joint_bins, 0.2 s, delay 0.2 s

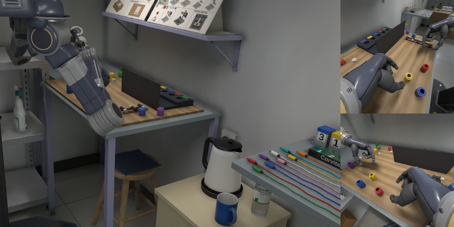R joints 37 38 -96 125 20 -66 81, 325 97 947, -16 63 -76, 97 24 -1, 26, tips 15 18 124, 15 75 125, 6 44 74, -10 40 66, -21 39 60. L joints 84 55 -70 86 101 -97 -25, 373 310 941, -40 -46 -80, -79 62 4, 26, tips 15 -18 124, 15 -76 126, 6 -44 74, -10 -40 66, -22 -39 60. Torso joints 577. Base. Camera -171 -1325 1368, 51 79 -34, 85 -51 8

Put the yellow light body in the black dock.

122 121 128 121 120 135 130 71 128 128 128 128 128 128 128 128 128 128 128 128 128 128 128 124 125 127 120 132 124 122 70 128 128 128 128 128 128 128 128 128 128 128 128 128 128 128 128 128 128 128
